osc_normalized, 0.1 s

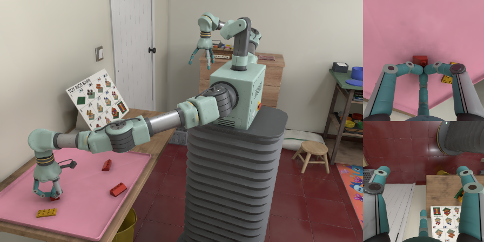R 327 -427 331, 0 0 -100, 35 94 0, 142, tips 0 -82 147, 71 41 147, -71 41 147. L 546 581 25, 0 0 -100, -98 18 0, 4, tips 0 10 132, 8 -5 132, -8 -5 132. Base. Camera -251 1230 777, 36 -83 -42, -91 -41 3

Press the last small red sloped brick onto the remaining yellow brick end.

[0.000, 0.000, 0.000, 0.000, 0.000, 0.000, -1.00, 0.000, 0.000, 0.000, 0.000, 0.000, 0.000, 0.000, 0.000, 0.000, -0.001, -0.008, 0.017, 0.000, 0.000, 0.000, 1.00, 0.000, 0.000, 0.000, -0.006, 0.003, -0.006, 0.000, 0.000, 0.000, 0.000, 0.000, 0.000]
